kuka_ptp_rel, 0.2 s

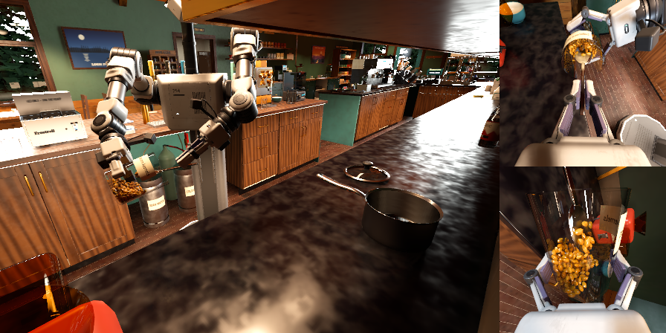R joints 117 -17 65 115 -24 -14, 818 26 175, 70 52 -50, 55 6 83, 88. L joints 126 6 77 73 -49 62, 740 142 212, 41 -72 -56, -87 -50 1, 7. Torso joints 735. Camera 1312 348 434, -92 -5 -39, -5 100 -2

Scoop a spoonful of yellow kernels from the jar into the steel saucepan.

R: GRIP(78.0)
L: PTP_REL {A1 -0.19, A2 0.04, A3 0.04, A4 0.16, A5 0.04, A6 -0.30}
L: GRIP(0.0)
